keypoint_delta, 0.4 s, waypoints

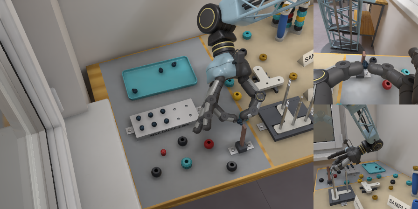R 147 836 600, 14 44 -89, -97 -10 -20, 7, tips 0 -17 159, 30 94 177, 0 13 161, -30 105 172. Base. Camera 1715, -6 78 62, 100 8 0

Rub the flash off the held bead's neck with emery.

R531500499459497492471501502t500511492i500501499m500484491r500503497 B500500500
